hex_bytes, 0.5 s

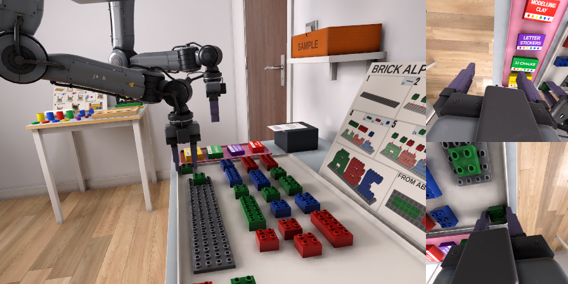R -99 275 725, 0 100 0, -99 0 -17, 40. L -6 182 961, 0 100 0, 0 0 -100, 94. Base. Camera 1062, -2 28 96, 100 7 0

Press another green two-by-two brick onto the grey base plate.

81F7F57627FE7FF80CD37800800800800800800000800800800
